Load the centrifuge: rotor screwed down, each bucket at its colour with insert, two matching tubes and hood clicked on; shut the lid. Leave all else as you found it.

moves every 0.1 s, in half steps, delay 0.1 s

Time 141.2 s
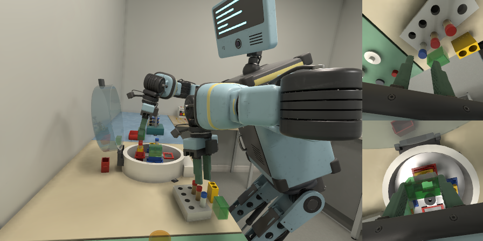C509 R462551444481598497482500598051e501501518 L524565378516598487567499574032e550500317

R498504500
R496514500
R498524500
R498530502
R500532502
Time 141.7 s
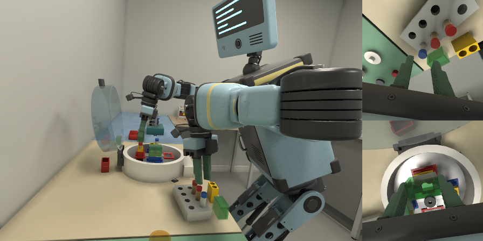C509 R462554444481598497482500598051e501504518 L524565378516598487567499574032e550500317

R500532500
R500526500
R500522500
R500520500
R500522500
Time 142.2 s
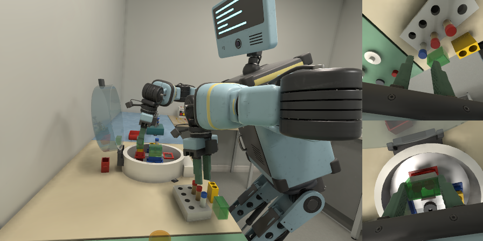C509 R462562445482598497482500598051e501508518 L524565378516598487567499574032e550500317

R500522500
R498522500
R498528500
R498530500
R496530500
